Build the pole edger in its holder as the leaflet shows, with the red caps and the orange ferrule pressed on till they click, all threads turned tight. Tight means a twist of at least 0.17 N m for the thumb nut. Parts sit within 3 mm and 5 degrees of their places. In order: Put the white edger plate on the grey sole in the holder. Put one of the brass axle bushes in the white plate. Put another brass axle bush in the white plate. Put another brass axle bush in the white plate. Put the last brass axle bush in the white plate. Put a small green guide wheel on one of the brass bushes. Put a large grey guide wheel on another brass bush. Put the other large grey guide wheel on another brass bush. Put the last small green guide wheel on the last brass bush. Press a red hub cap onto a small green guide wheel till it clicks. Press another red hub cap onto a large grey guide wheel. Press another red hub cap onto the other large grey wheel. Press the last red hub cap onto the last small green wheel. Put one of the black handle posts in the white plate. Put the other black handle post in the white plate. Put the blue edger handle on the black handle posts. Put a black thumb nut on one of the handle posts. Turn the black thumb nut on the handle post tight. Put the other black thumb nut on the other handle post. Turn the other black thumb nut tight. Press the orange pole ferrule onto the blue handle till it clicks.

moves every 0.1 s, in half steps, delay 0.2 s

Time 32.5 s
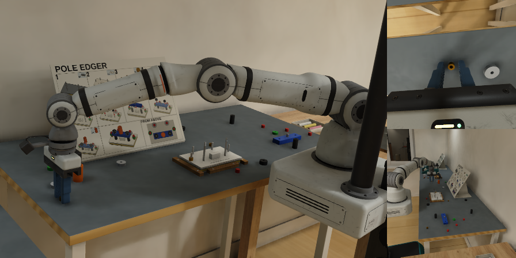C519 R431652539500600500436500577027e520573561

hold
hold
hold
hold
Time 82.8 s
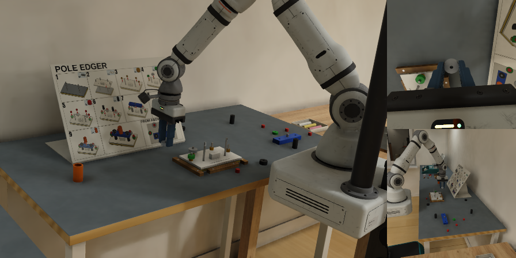C519 R494639618499600500436499577027e552513601

R593484546
R592486544
R588490542
R572502535
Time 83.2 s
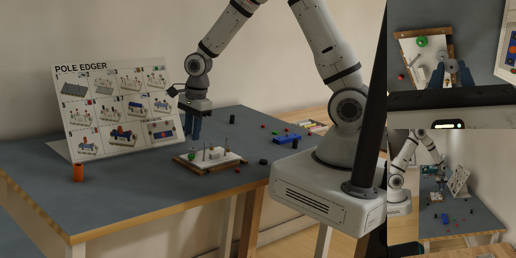C519 R513635627499600500436499577027e564505605

R554514526
R530522515
R513520507
R503512500
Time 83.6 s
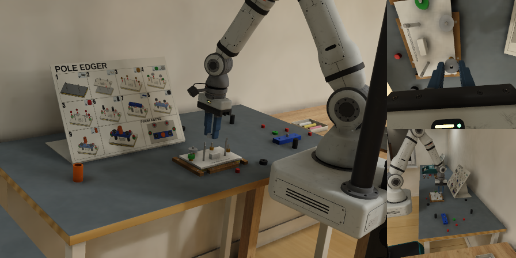C519 R527637633500600500436499577027e572501608

hold
hold
hold
R500500500
R500502500
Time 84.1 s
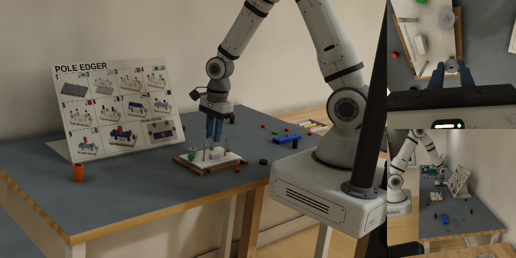C519 R528639634500600501436499577027e571502610

R500506500
R500508500
R500510500
R500510500
R500510500
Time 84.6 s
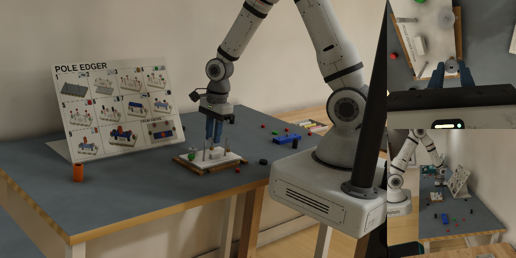C519 R528640634500600501436499577027e570503610

R500510500
R502510499
R500510500
R500508500
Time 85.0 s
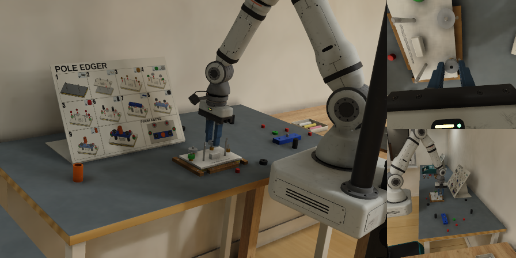C519 R528642634500600501436499577027e569504611

R500510500
R500510500
R500506500
hold
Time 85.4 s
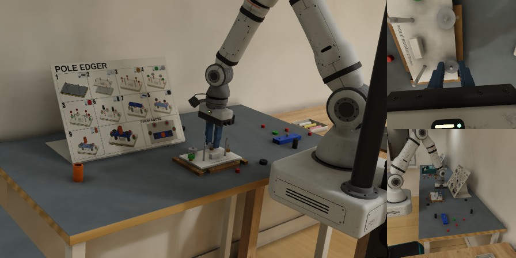C519 R528645634500600501436499577027e567505612

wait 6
R500500500500500500510
R500500500500500500509
hold
hold
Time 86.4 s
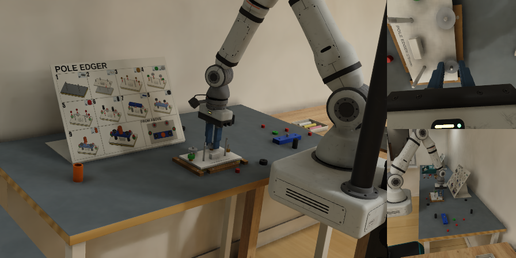C519 R528645634500600501436499577027e567505612

R500494500
R503482500
R510470510
R522466524
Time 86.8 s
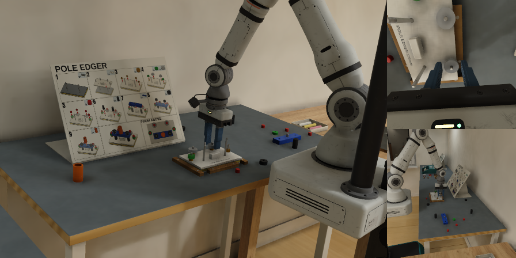C519 R528644634500600501436499577036e567505612

R537470542
R552484558
R563496572
R571504579
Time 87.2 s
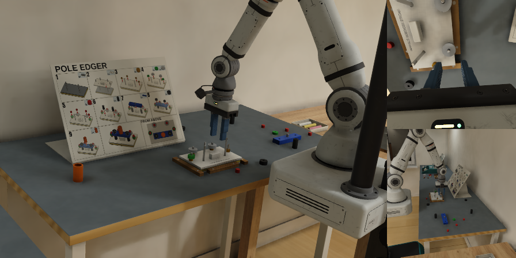C519 R534638640500600501436499577036e573502612

R572506580
R574506579
R572506580
R572508580
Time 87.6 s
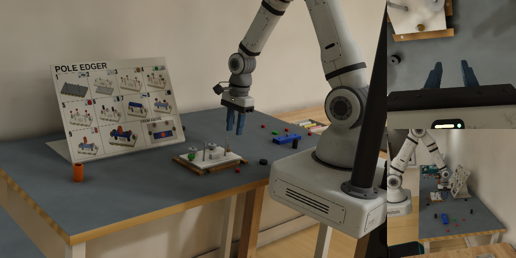C519 R548639656500600500436499577036e581501620

R571508582
R572506580
R572506580
R572506580
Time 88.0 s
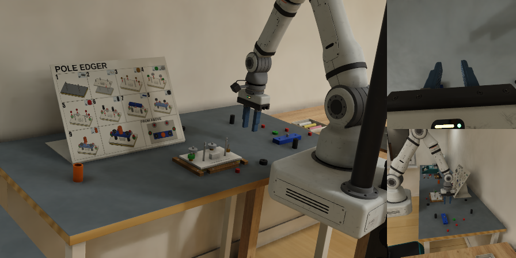C519 R563640672500600500436499577036e588503629

R571508582
R572508580
R567510574
R557514564
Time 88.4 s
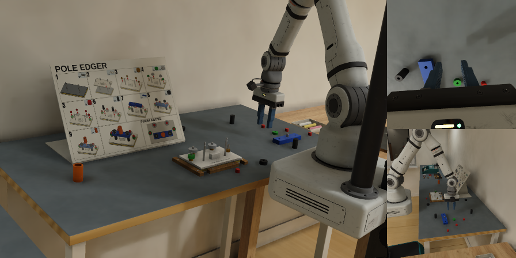C519 R578641689500600500436499577036e595506638

R539516545
R523516525
R510510510
R504504505
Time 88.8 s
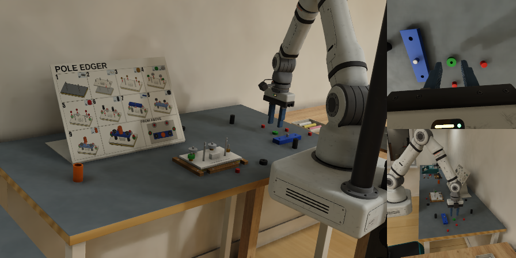C519 R588644701500600500436500577036e601511647

hold
hold
hold
R500514497
R500526497
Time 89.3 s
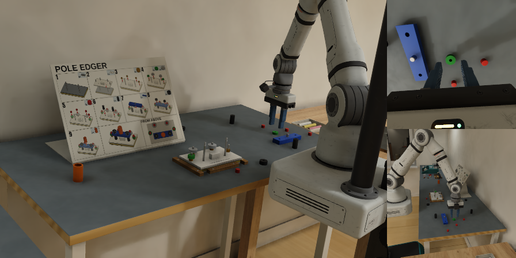C519 R589645702500600501436500577036e601512648

R500532497
R500526500
R502518499
R501510502
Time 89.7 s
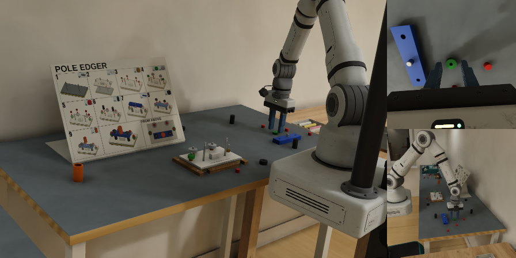C519 R589650701500600501436500577036e601514651

R500504500
hold
R500500500500500500464
hold
hold
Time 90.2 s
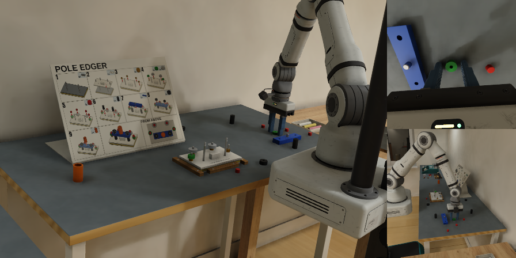C519 R589652701500600501436499577036e600516652

hold
hold
hold
hold
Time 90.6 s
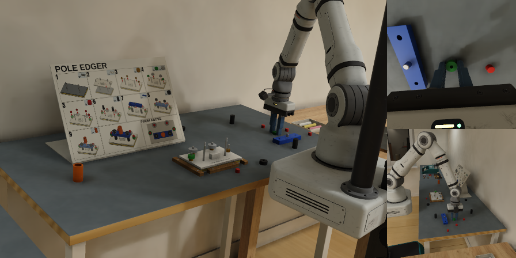C519 R589652702500600501436499577021e600516653

hold
R499488498
R495474494
R485462479
R473460460
R458468439
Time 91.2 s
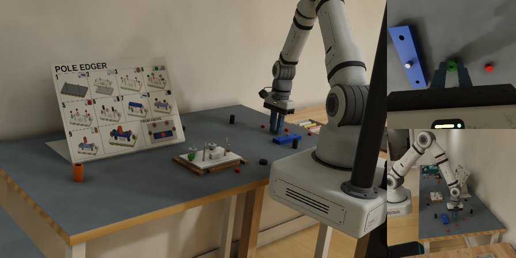C519 R589650701500600501436500577021e600514651

R446478423
R440484412
R437488409498500501500
R436488408
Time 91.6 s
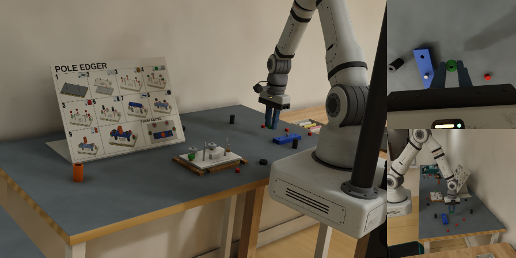C519 R581643690500600501436499577021e597508641

R437488409
R437488409
R437488409
R436488411
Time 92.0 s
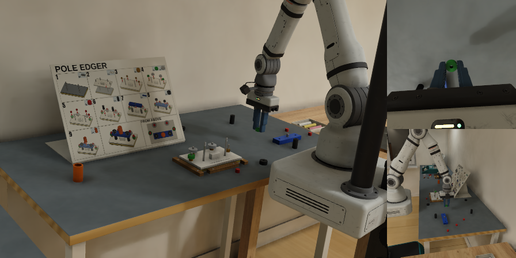C519 R568641671500600501436499577021e590502630

R434488409
R436488408
R438490411
R444496422
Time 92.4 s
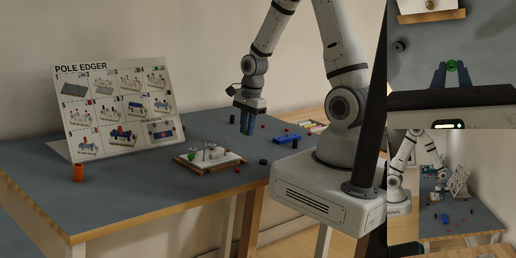C519 R555639652500600501436499577021e585499618

R453504435
R469508458
R485510479
R495508494
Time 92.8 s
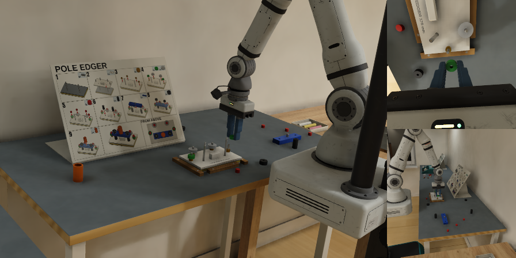C519 R543638635500600501436499577021e580498610

hold
hold
R500498500
hold
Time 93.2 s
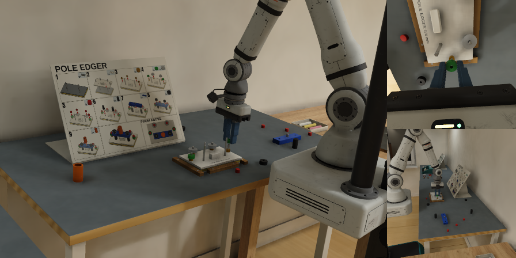C519 R541639633500600500436500577021e578499609

hold
R500502500
R500504500
R500506500
R500508500
R500510500
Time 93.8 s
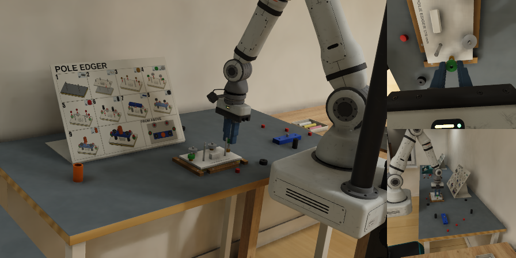C519 R541640633500600500436499577021e577499609

R500510500
R500510500
R500510500
R500510500
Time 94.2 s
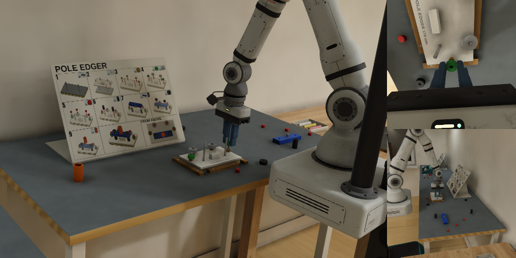C519 R541641633500600500436499577021e576500610

R500510500
R502510499
R502510499
R500508500
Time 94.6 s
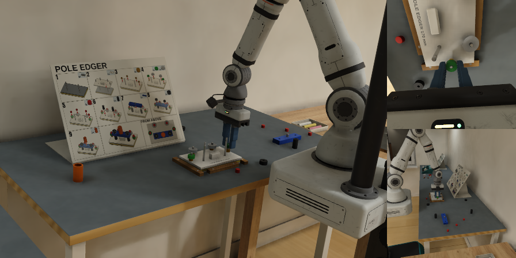C519 R541644633500600500436499577021e574501612

hold
hold
R500500500500500500510
hold
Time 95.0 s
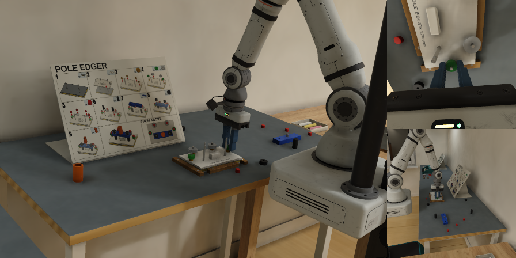C519 R541645633500600500436499577021e573502612

hold
hold
hold
R500500500
R501496502
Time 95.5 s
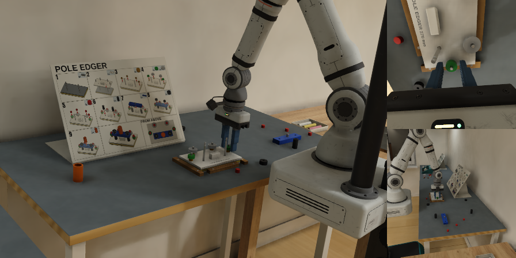C519 R541645633500600500436500577031e573502612

R504486505
R517478515500500500497
R535476531
R556482550
R570492564
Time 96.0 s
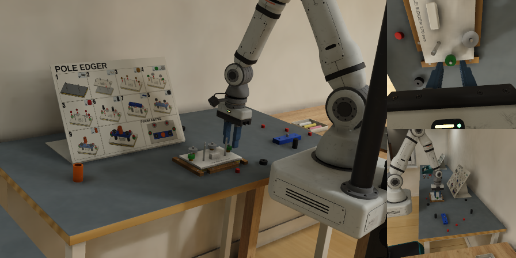C519 R544642635500600500436499577031e576501612

R579498572
R583502574
R584502576
R583502574
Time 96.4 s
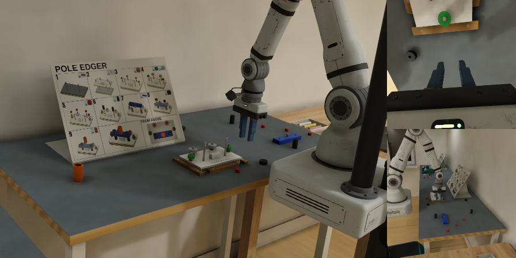C519 R558640648499600500436500577028e584499617

R582502576
R584502576
R584502576
R584502576
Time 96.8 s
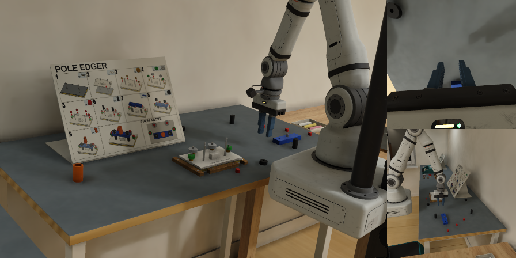C519 R575641663499600500436499577028e593499625

R584502576
R584502576
R583502577
R583502577
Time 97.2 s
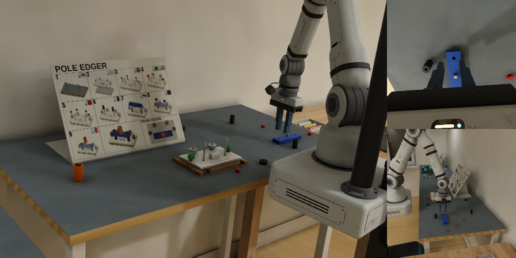C519 R593641679499600500436500577028e603502634

R584502576
R583504574
R576506569
R566512560
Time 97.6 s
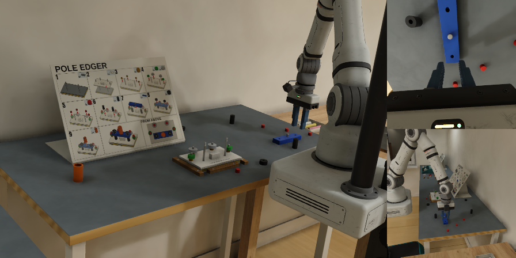C519 R610641694500600500436500577028e612506642

R548514544
R529514526
R512510511
hold
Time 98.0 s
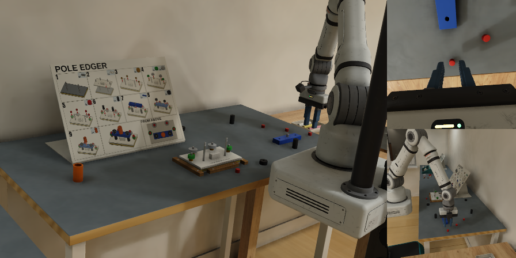C519 R622644706500600500436500577028e619511649

hold
hold
hold
R500514500
R500526500
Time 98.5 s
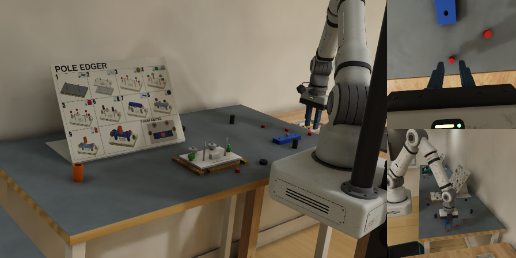C519 R623645706500600500436500577028e620513651

R500530500
R500526500
R500518500
R500510500
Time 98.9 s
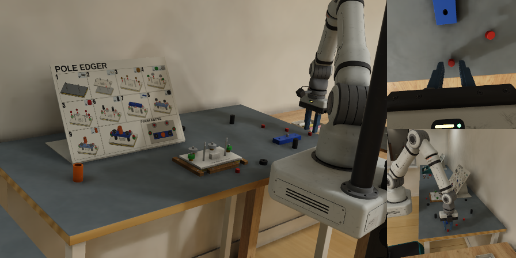C519 R623649706500600500436500577028e620515653

R500504500
R500502500
R500500500500500500472
R500500500
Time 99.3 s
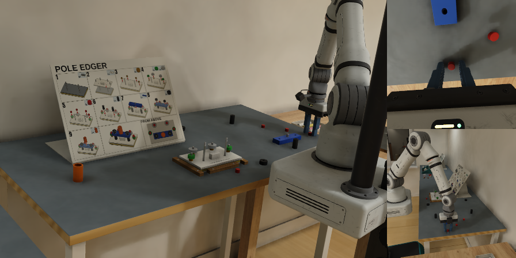C519 R623652706500600500436500577028e620517655

hold
hold
hold
hold
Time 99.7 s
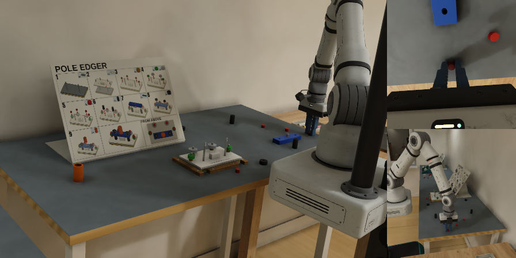C519 R623652706500600500436500577013e620517655

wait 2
R499488498
R493474495
R479462481
R462458466
R442464447
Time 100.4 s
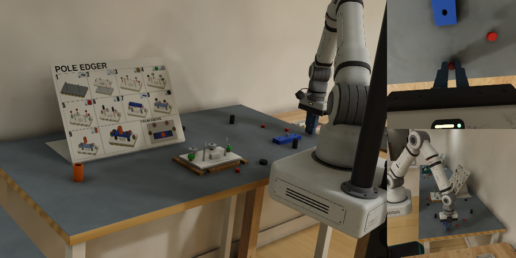C519 R622649706500600501436500577013e619515653

R425476432
R417484426
R414484425
R416484424
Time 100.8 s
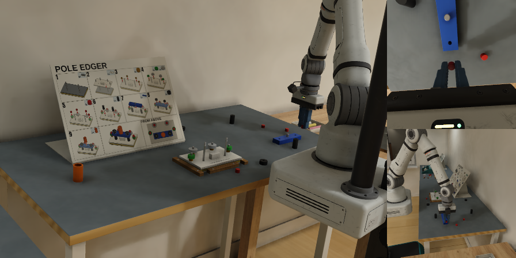C519 R611642696500600501436500577013e613507644

R416486424
R414486425
R414486425
R414486423
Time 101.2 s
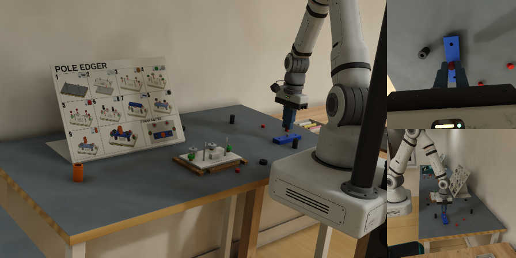C519 R594639680501600501436500577013e604502634

R414486423
R414484425
R414484425
R414484425
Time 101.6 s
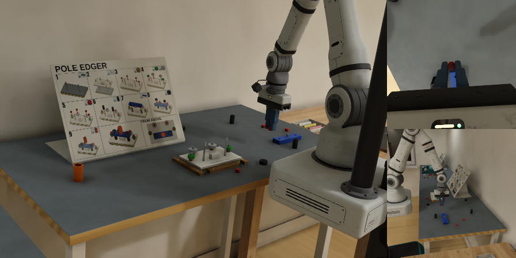C519 R576637664501600501436500577013e596498623

R413486424
R413486424
R413486424
R413486424
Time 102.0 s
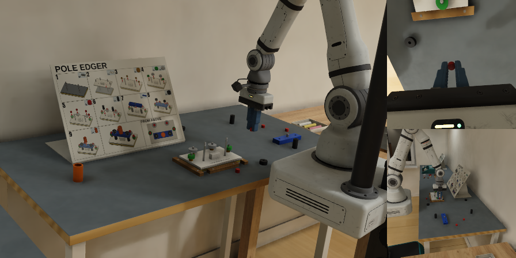C519 R558634649500600501436499577013e590496613

R413486424
R413484427
R413484427
R411486425
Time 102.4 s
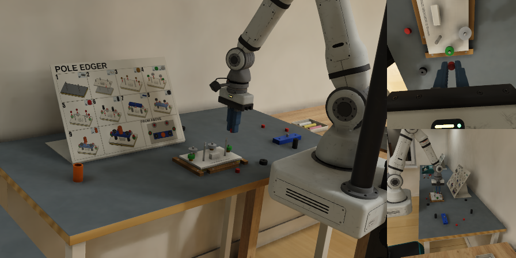C519 R541631633500600501436499577013e584495605

R413488424
R419496429
R430510438
R449534459
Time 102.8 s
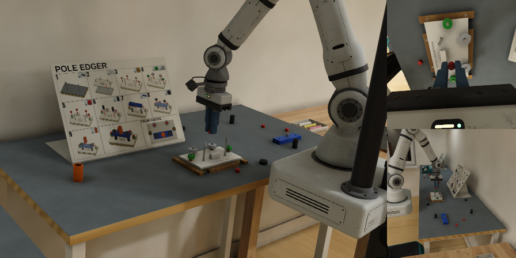C519 R523628618500600501436499577013e577497598

R468554477
R487552490
R496536498
R500518500
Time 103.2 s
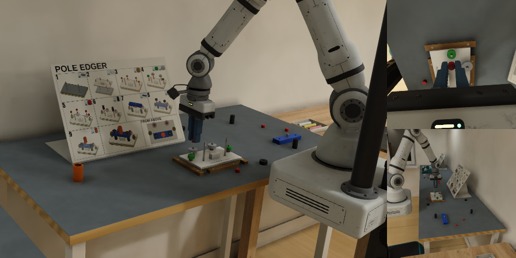C519 R512634608500600500436500577013e567502596

hold
hold
hold
R500500500
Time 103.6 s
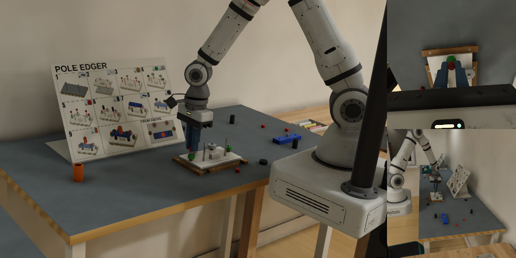C519 R511639608500600500436500577013e563504596

R500504500
R500506500
R500510500
R500510500
R500512500
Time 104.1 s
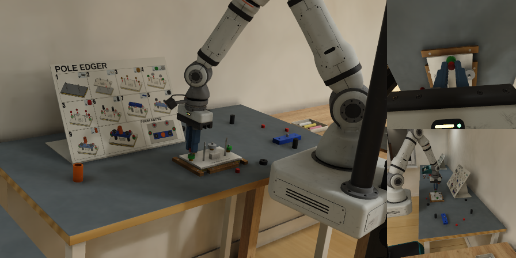C519 R511640608500600500436500577013e562504597

R500510500
R500510500
R500510500
R500514500
